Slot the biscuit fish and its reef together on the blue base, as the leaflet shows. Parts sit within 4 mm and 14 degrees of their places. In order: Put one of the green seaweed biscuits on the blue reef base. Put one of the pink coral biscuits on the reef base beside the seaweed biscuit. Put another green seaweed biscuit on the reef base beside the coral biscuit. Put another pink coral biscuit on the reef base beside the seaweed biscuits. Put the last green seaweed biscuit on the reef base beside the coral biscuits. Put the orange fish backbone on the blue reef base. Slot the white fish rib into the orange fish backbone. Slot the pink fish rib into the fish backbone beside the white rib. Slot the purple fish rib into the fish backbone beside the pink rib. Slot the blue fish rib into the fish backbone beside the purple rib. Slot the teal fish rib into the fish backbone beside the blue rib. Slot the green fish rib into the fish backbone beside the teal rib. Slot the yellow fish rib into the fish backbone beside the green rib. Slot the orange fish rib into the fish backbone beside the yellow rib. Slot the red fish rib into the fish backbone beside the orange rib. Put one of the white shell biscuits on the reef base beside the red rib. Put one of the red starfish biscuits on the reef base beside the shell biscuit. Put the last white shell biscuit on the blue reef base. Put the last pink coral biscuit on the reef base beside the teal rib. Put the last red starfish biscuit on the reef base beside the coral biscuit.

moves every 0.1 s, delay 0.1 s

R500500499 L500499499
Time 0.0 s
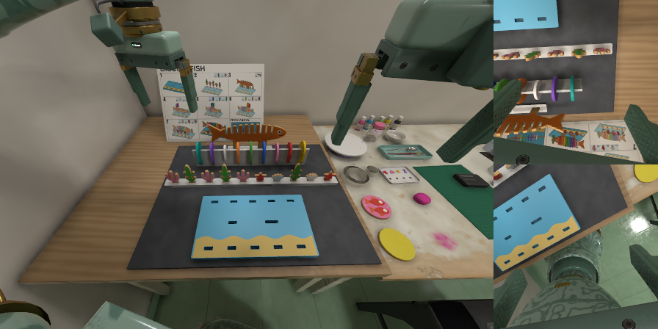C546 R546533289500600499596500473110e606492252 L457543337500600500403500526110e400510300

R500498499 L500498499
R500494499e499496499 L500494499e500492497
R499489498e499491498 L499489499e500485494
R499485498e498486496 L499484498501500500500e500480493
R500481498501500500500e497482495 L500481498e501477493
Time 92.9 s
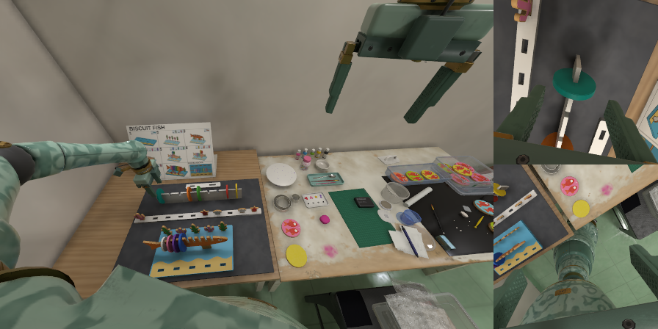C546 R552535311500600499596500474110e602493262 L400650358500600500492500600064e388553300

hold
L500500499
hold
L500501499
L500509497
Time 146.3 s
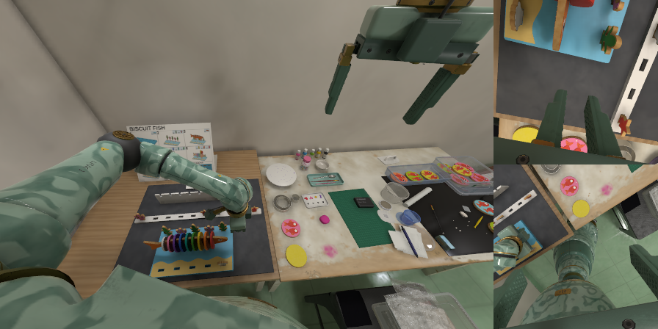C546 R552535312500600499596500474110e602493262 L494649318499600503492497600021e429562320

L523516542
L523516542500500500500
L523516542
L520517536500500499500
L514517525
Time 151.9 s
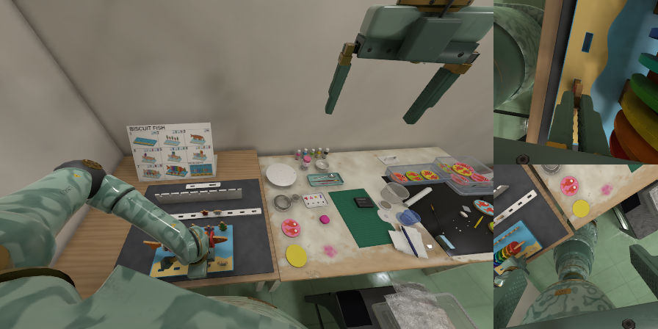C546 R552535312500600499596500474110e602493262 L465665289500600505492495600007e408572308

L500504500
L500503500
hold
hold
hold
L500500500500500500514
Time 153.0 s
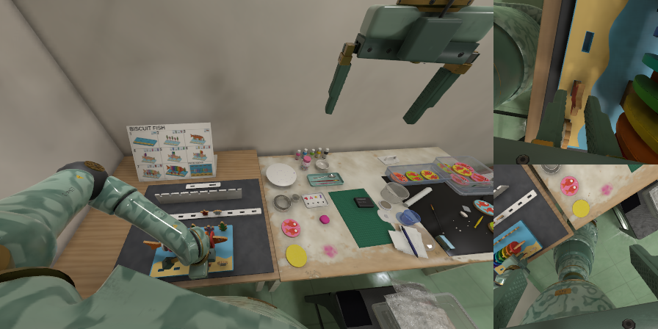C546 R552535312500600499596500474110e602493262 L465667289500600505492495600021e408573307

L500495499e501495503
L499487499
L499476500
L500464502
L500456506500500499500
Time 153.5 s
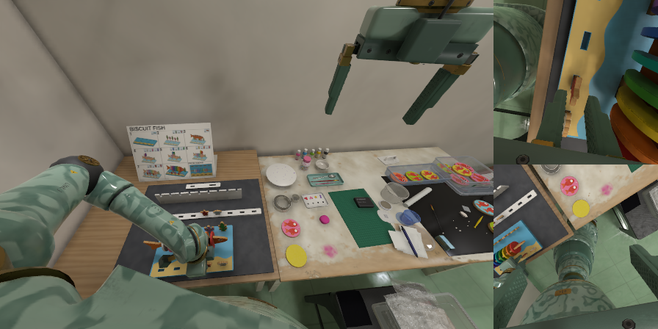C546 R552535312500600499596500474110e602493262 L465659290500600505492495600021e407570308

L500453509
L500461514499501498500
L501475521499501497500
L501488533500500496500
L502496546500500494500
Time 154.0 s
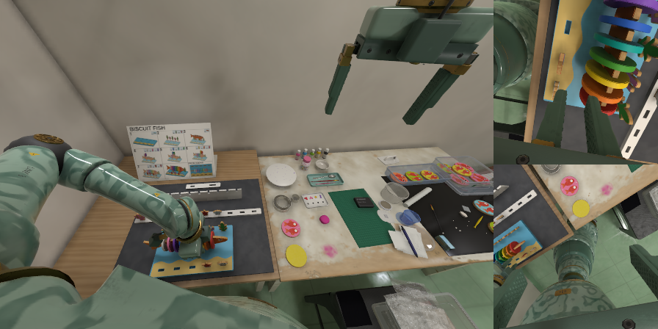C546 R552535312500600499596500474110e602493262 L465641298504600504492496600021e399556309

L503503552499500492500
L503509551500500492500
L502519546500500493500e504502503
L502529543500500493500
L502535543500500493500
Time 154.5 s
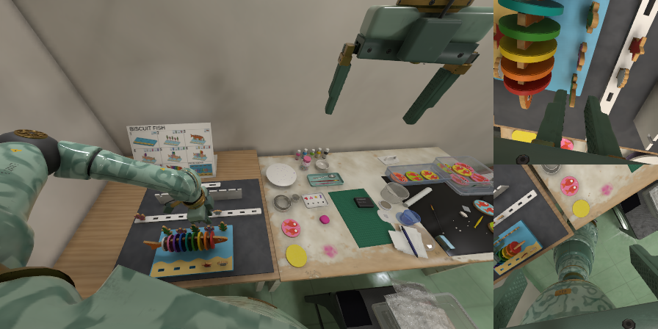C546 R552535312500600499596500474110e602493262 L466646324517598503492498600021e397553308

L502537543500500494500
L502535537501500495500
L501532526501500496500
L501523515501500497500
L500511505
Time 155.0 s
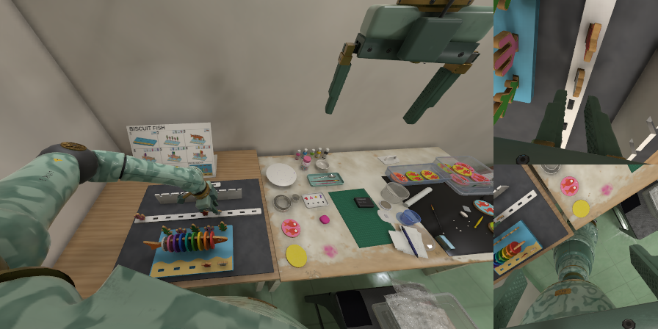C546 R552535312500600499596500474110e602493262 L466664342526596503492499600021e406563311

hold
L500500499
hold
L501506498
L501515497
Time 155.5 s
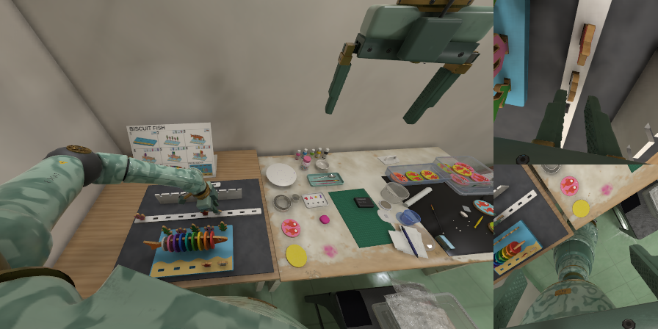C546 R552535312500600499596500474110e602493262 L466665343527596503492499600021e407565311

L500518497
L499512498
L500505499
hold
hold
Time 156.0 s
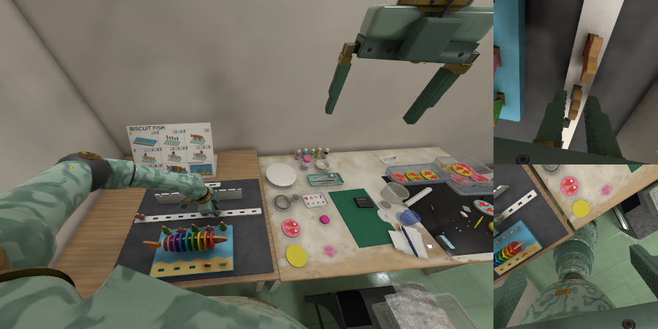C546 R552535312500600499596500474110e602493262 L466672342527596503492499600021e410569310

L500499500499500500486
hold
hold
hold
L500498499
L500490499
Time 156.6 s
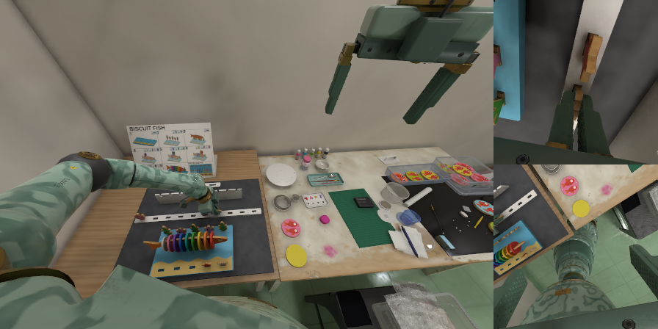C546 R552535312500600499596500474110e602493262 L466672342527596502492500600007e410569310

L498480499e492485502
L494470493
L489463486
L481462476501500500500
L475463468
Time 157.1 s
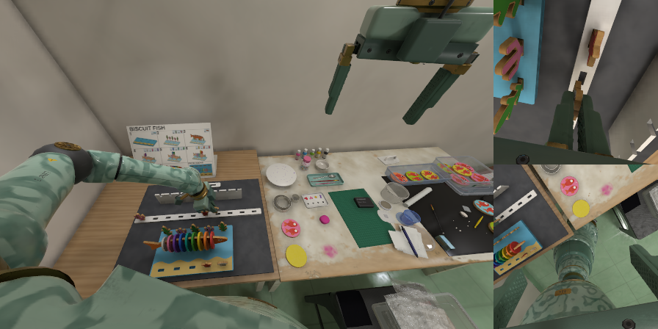C546 R552535312500600499596500474110e602493262 L464660339527596503492499600007e402561309

L472465464
L471467463500500500500
L470470461
L470473461500500500500
L471479462
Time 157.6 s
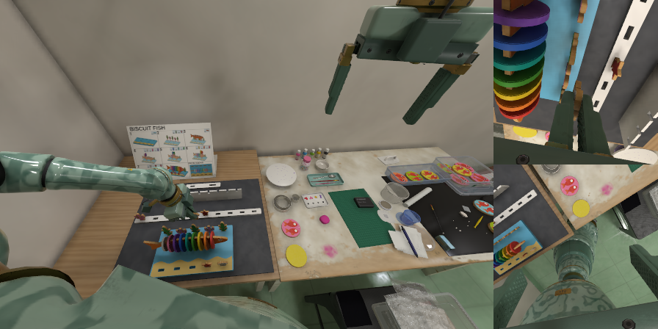C546 R552535312500600499596500474110e602493262 L451643323527596505492497600007e381549292

L472485464
L470494462500501500500
L469504460
L472517464501500500500
L477530471
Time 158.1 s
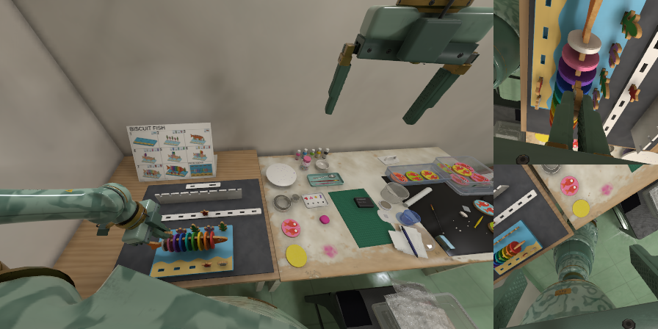C546 R552535312500600499596500474110e602493262 L434636300527596506492496600007e368543267

L481540476
L483546479
L488543483
L492537488
L497530494e509519517
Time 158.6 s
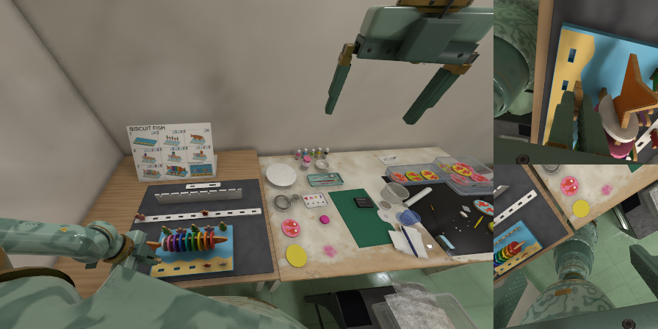C546 R552535312500600499596500474110e602493262 L424656288527596506492496600007e369546269

L500523498
L500513498
hold
L500499500
hold
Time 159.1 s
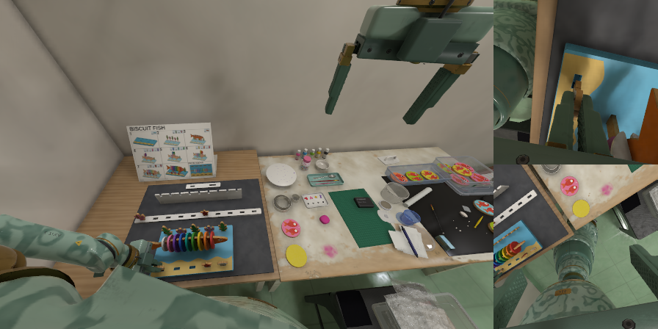C546 R552535312500600499596500474110e602493262 L423667286527596506492496600007e372552275

hold
L498500499
L496500498501500500500
L497500498
hold
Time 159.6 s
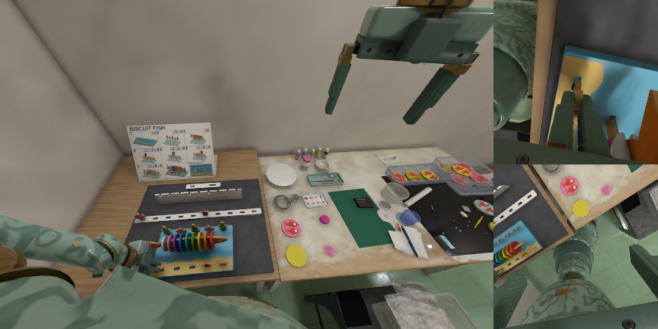C546 R552535312500600499596500474110e602493262 L422667286527596507493495600007e372552275

L500502499
L500505500
L500506500
L500505500
L500505500
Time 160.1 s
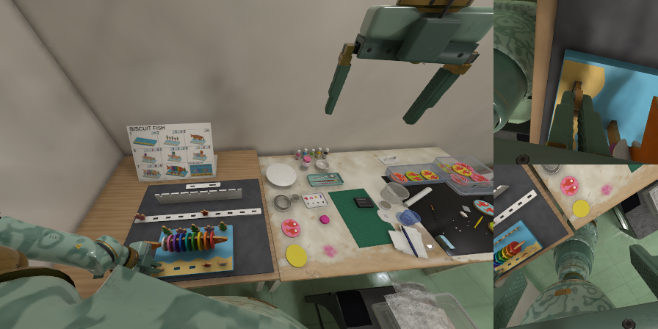C546 R552535312500600499596500474110e602493262 L422669285527596507493495600007e372553275

L500505500
L500503500
hold
hold
L500500500500500501514
hold
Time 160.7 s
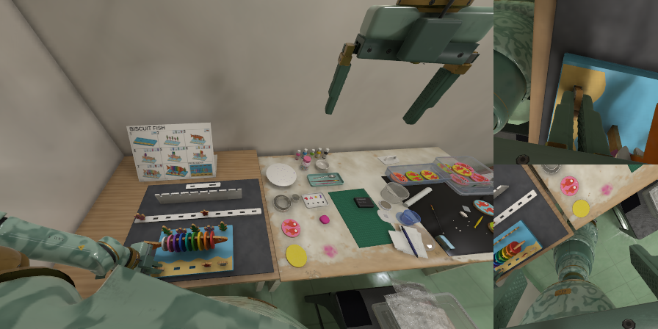C546 R552535312500600499596500474110e602493262 L422670286527596507493495600007e373555276

hold
hold
hold
hold
L500498499
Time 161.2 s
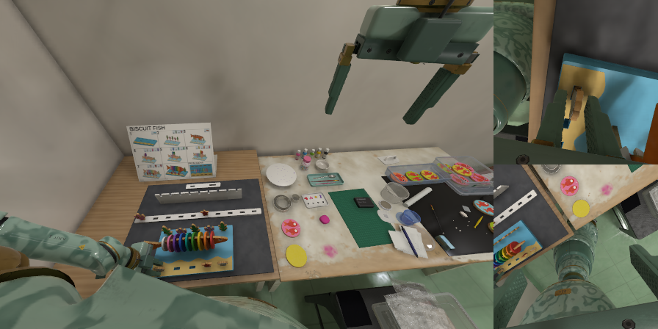C546 R552535312500600499596500474110e602493262 L422670286526596507493495600021e373555276

L500489499
L498479499
L489476501500500501500
L478479505499500502500
L465486513499500504500
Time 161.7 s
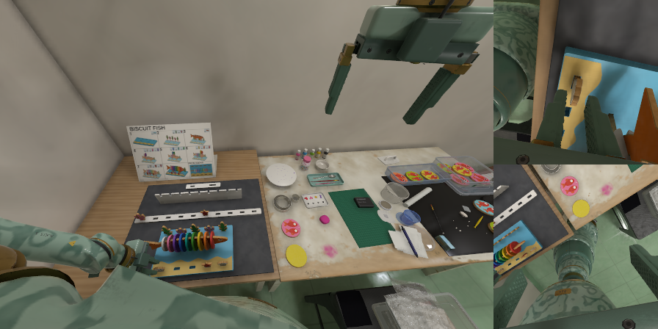C546 R552535312500600499596500474110e602493262 L420663286525596507493495600021e370549272

L457493521499500506500
L459496531499500506500
L466497540499500506500
L472498546499500507500
L476498549498499507500
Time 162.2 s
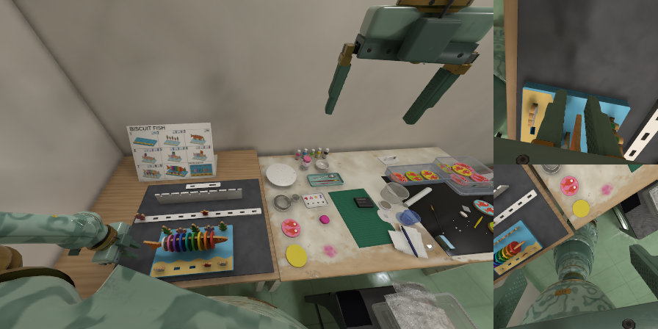C546 R552535312500600499596500474110e602493262 L400659299516599505493496600021e368543267

L478498549498499506500
L479498549499500506500
L479499548499500507500
L480499546499500506500
L485503536500500505500
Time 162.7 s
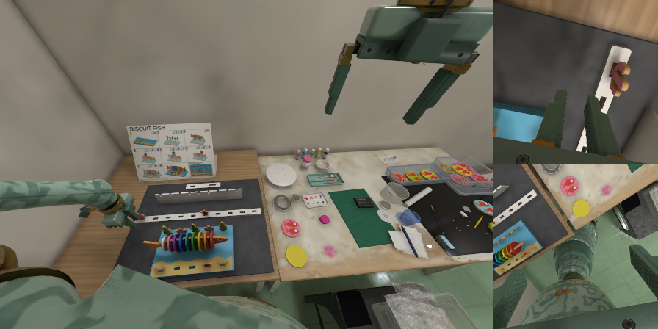C546 R552535312500600499596500474110e602493262 L388658325504600501492499600021e373549278

L490507523500500504500
L495506510
L498502502
hold
hold
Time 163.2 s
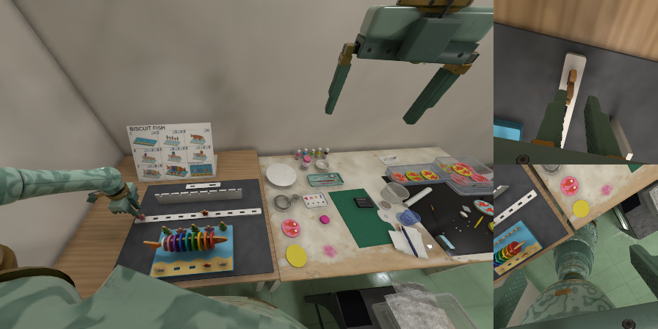C546 R552535312500600499596500474110e602493262 L383660336499600500492500600021e377554285

hold
hold
L500500499
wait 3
L500511497e504503505
L500521494
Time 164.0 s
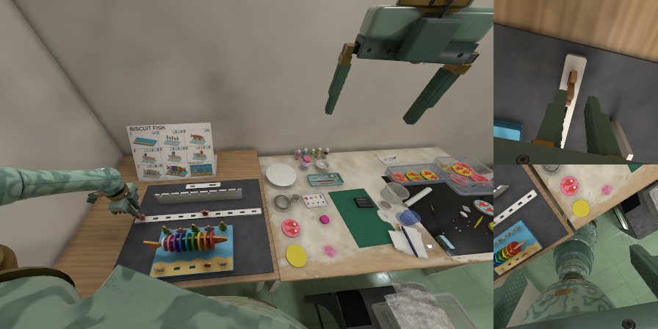C546 R552535312500600499596500474110e602493262 L382660336499600501492499600021e377554285

L501517496
L500508498
L501502500
hold
L500500500
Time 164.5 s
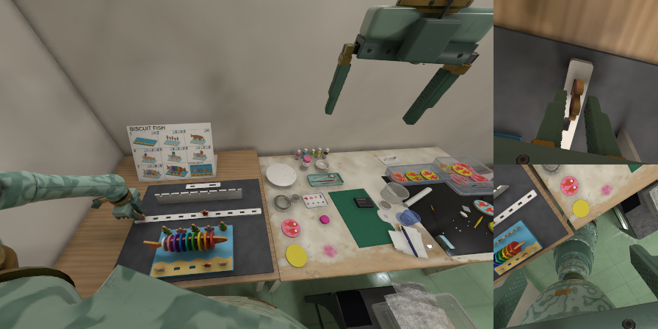C546 R552535312500600499596500474110e602493262 L383667334499600501492499600021e380557287

L499500500500500500486
hold
hold
hold
L500498499
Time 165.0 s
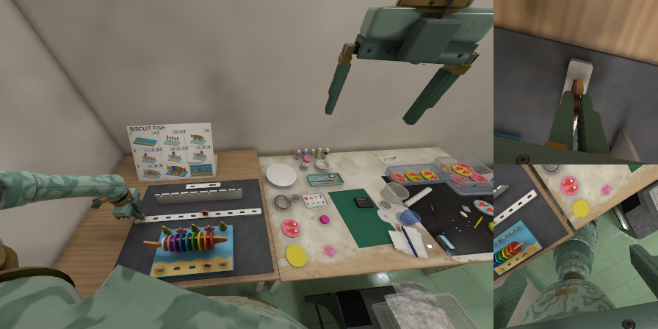C546 R552535312500600499596500474110e602493262 L383667334499600501492499600006e380557288

L500490499
L501481498
L506477489
L510478476
L515484462
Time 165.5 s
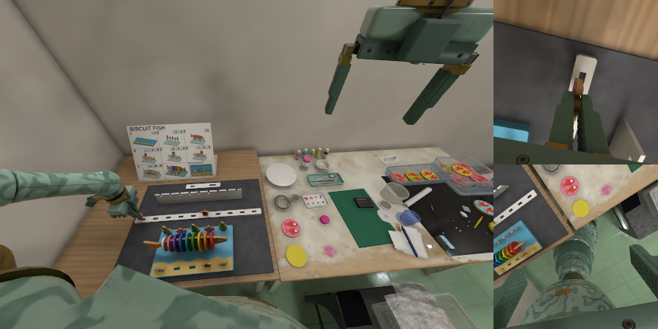C546 R552535312500600499596500474110e602493262 L384659331499600501492499600006e376553284

L520490452501500500500
L522493447
L523493446
L522493446
L524493447500500499500
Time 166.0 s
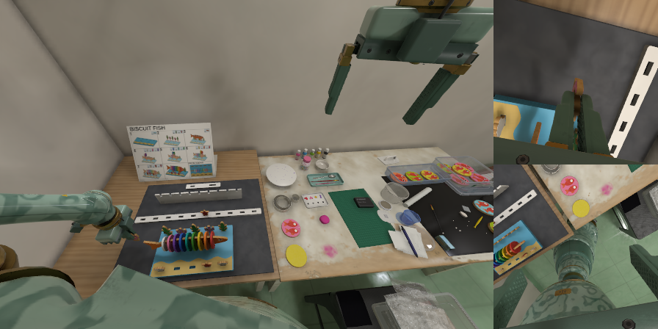C546 R552535312500600499596500474110e602493262 L394654308499600503492497600006e369544270

L531493455
L540494465
L548496480500500500500
L554498493
L557501498
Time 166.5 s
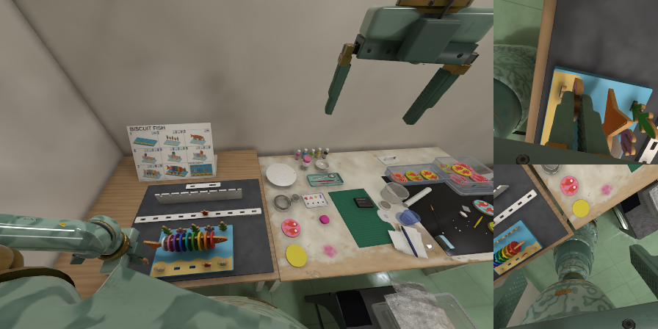C546 R552535312500600499596500474110e602493262 L416651288499600504493496600006e368543268

L556506499500500500500e525535544
L555512498e534537548
L552517499501500500500
L541520499
L527519499
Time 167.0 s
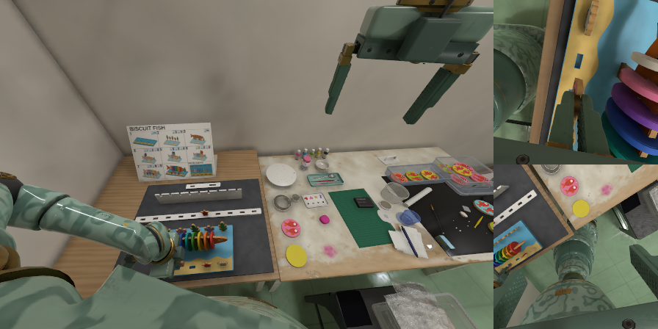C546 R552535312500600499596500474110e602493262 L445657287499600504493496600006e383562290

L513511499
hold
L500500500
hold
hold
hold
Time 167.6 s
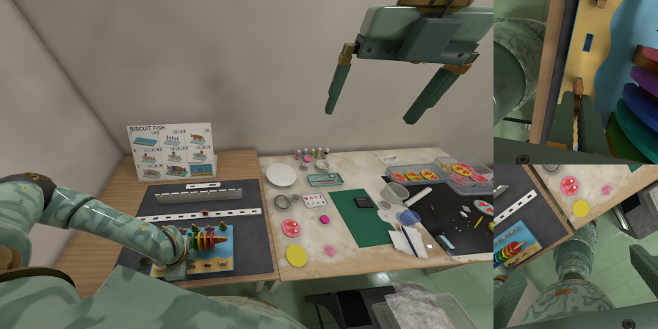C546 R552535312500600499596500474110e602493262 L450662287499600504492496600006e390569295

L501500501
L501501501
L501503501
L500505500
L500505500
L500505500
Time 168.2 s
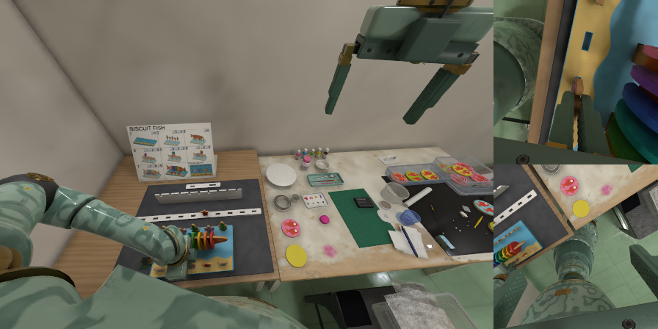C546 R552535312500600499596500474110e602493262 L450663288499600504492496600006e391570295

L500500500
hold
L500500500
hold
hold
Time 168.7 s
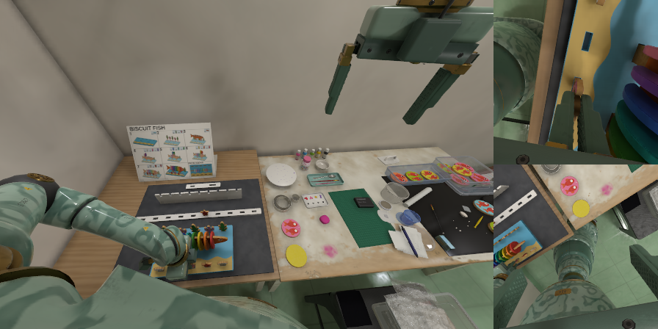C546 R552535312500600499596500474110e602493262 L450663288499600504492496600006e391570295

hold
hold
hold
hold
L500501500
hold
L500500500
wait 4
L500501500
L500502500
L500500500
hold
hold
hold
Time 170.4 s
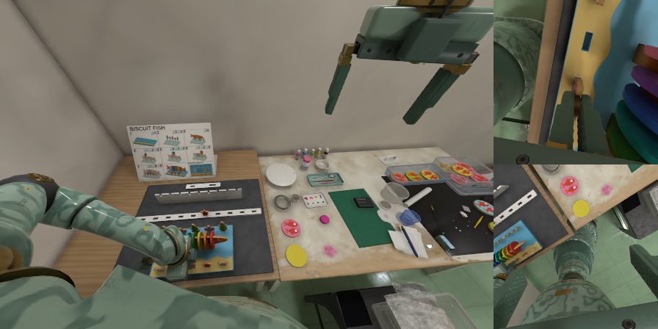C546 R552535312500600499596500474110e602493262 L450663288499600504492496600006e391570295

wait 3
L500500499
hold
L500501499
hold
hold
L500500499
hold
hold
L500501499
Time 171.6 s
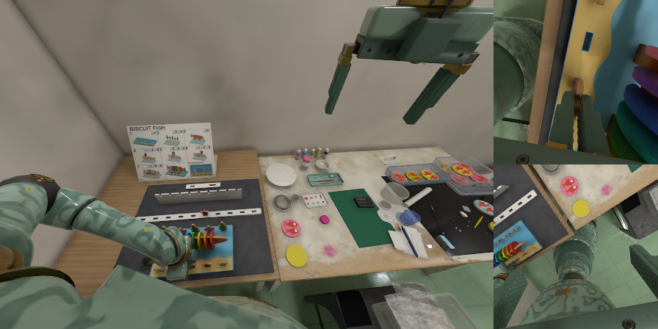C546 R552535312500600499596500474110e602493262 L450664288499600505492495600006e391571295

L500503499
L500505500
L500505500
L500503500
hold
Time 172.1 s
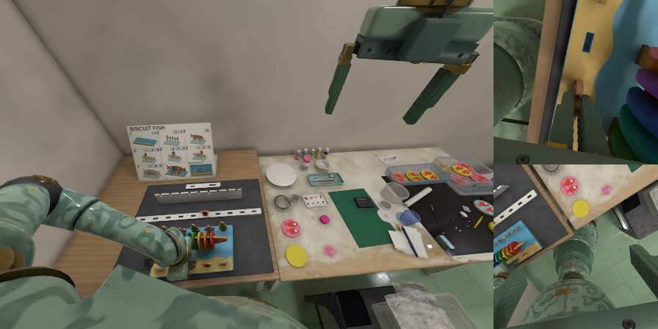C546 R552535312500600499596500474110e602493262 L450666288499600505492495600006e392571295

hold
hold
L500500500500500500515
hold
hold
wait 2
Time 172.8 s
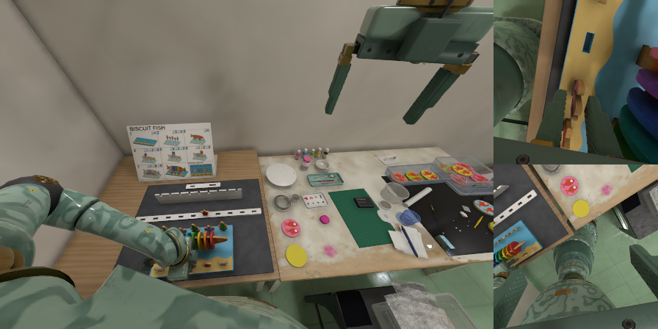C546 R552535312500600499596500474110e602493262 L450666288499600504492496600021e392572295

hold
L500493499
L500482499
L499470500
L499461503
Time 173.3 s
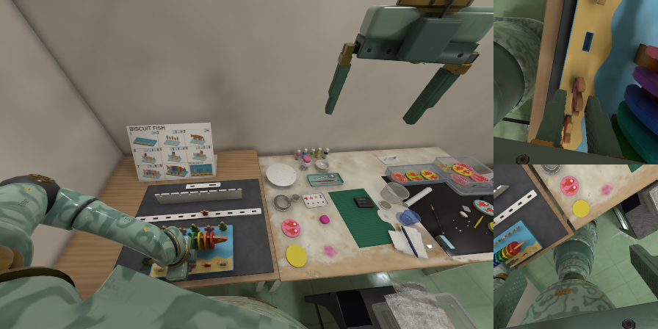C546 R552535312500600499596500474110e602493262 L450662288500600505492495600021e390570295

L500458507
L500461509
L501470515
L501482523
L501492534499500501500
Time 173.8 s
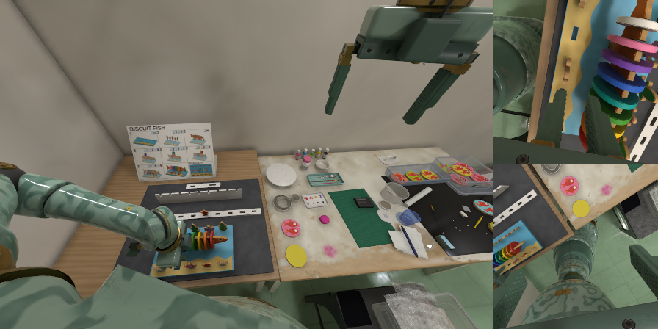C546 R552535312500600499596500474110e602493262 L451643292500600505492495600021e385560294

L502497544
L503502548499500500500
L503506548e512496514
L502514545499500500500
L502523543
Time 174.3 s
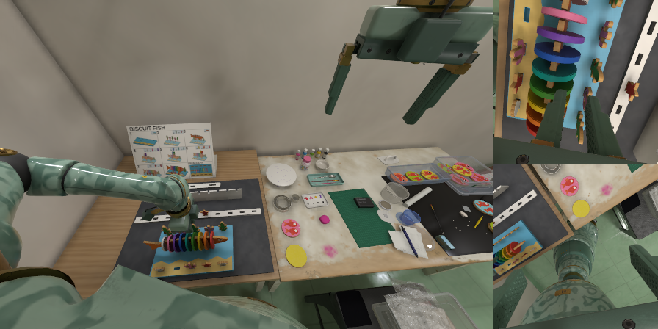C546 R552535312500600499596500474110e602493262 L451642315499600503492497600021e389556299

L502530541
L502533540500500500500
L502532533
L501529523
L500520512
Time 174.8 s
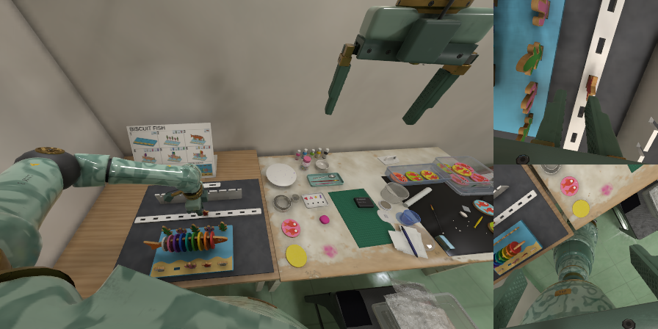C546 R552536312500600499596500474110e602493262 L452657336499600500492499600021e400563307

L500509504
L500502500
hold
hold
L500508502500500499500
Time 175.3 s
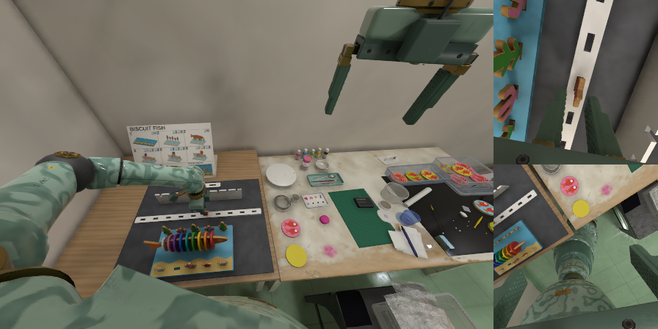C546 R552536312500600499596500474110e602493262 L452663340499600501492499600021e404567308

L500516504
L500514502
L500507500
L500502500
hold
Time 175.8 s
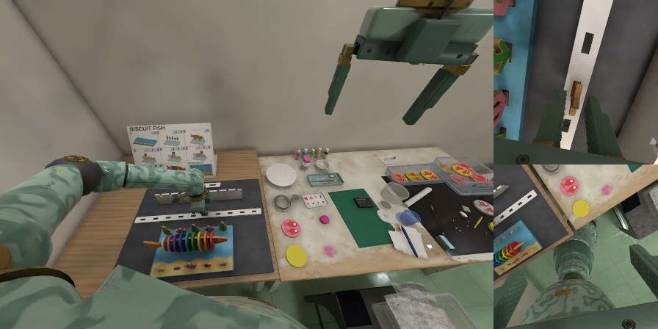C546 R552536312500600499596500474110e602493262 L452668341500600501492499600021e406570308

hold
L500500499500500500486
hold
hold
hold
L500498500
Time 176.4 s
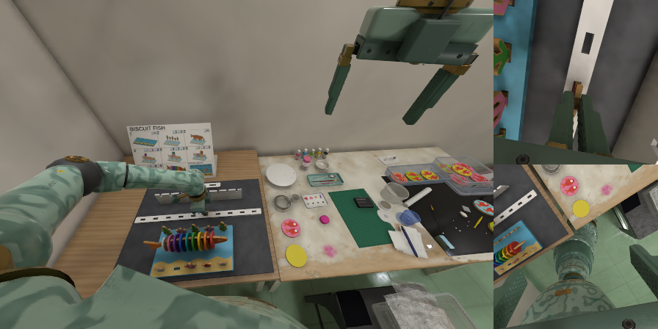C546 R552536312500600499596500474110e602493262 L452668341500600501492499600007e406570308

L500490500
L499480498
L497470491
L495463483
L492460474501500500500
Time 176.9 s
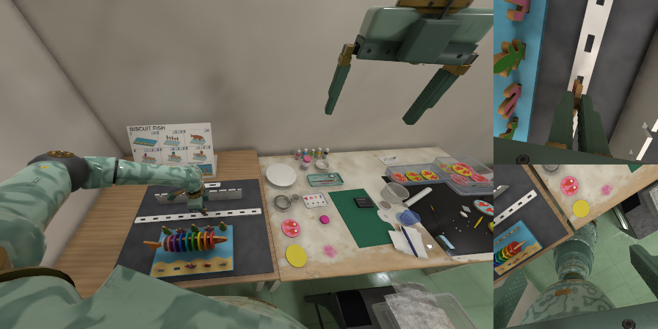C546 R552536312500600499596500474110e602493262 L451659338500600501492499600007e402566307

L489460467
L488462462
L488463461
L487466459500500501500
L487470459
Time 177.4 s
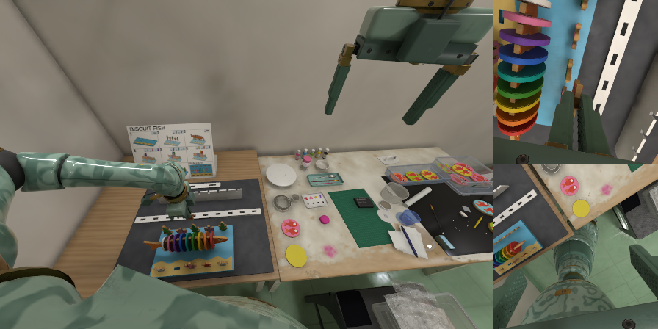C546 R552536312500600499596500474110e602493262 L446638320500600503492497600007e386554297

L488481461500500500500
L489492463
L490500465500500500500
L490506467
L491519472
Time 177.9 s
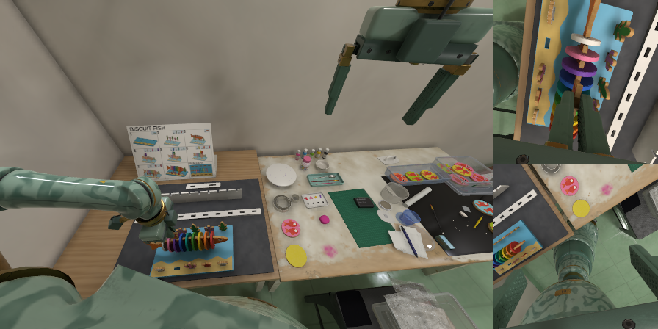C546 R552536312500600499596500474110e602493262 L440632301500600505492495600007e376549285

L493532476
L494542479500500500500e506515506
L495546480e508518509
L496542486e510519509
L498535491
